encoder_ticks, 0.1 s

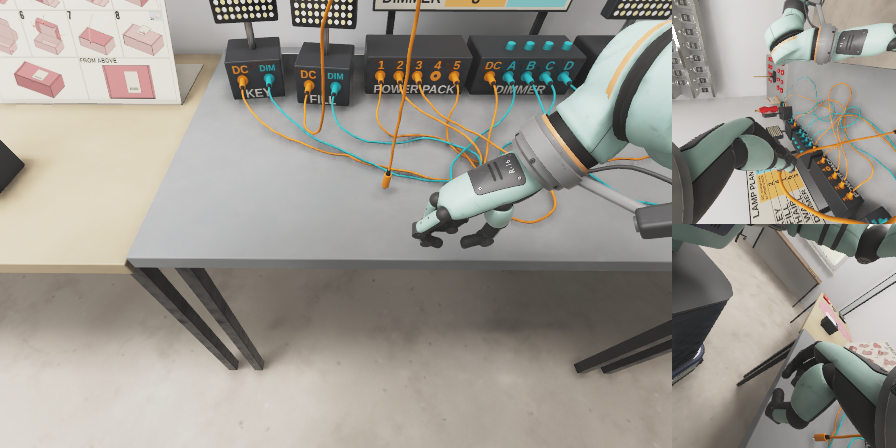R joints 72 66 -29 123 133 -94 10, 441 -125 910, 0 0 -100, 1 100 0, 9, tips 14 24 90, 15 55 92, 5 36 63. L joints 125 42 -57 85 108 -79 -5, 591 -63 1137, 67 -1 -75, 1 100 0, 0, tips 9 -38 105, 16 -40 105, 3 -43 106. Torso joints 113. Base. Head 0 34. Camera 244 -1 1203, 61 0 -79, 0 -100 0
2867,2797,1714,3444,3567,980,2158,9,14,24,90,15,55,92,5,36,63,3472,2530,1400,3010,3277,1147,1993,0,9,-38,105,16,-40,105,3,-43,106,113,0,0,2048,2047,2434

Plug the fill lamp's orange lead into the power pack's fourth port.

2867,2797,1714,3444,3566,980,2158,9,14,24,90,15,55,92,5,36,63,3472,2530,1400,3010,3277,1147,1993,0,14,-59,98,16,-29,100,4,-36,103,113,0,0,2048,2045,2432
